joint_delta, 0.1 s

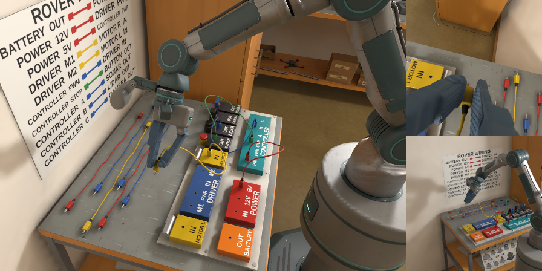R joints -11 29 95 41 52 79, 606 241 206, 7 55 -84, 100 -6 4, 11. Torso joints 53. Base. Camera 391 710 726, 16 -75 -65, -97 -25 5

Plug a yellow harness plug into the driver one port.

R434462519282504672489 B500500500
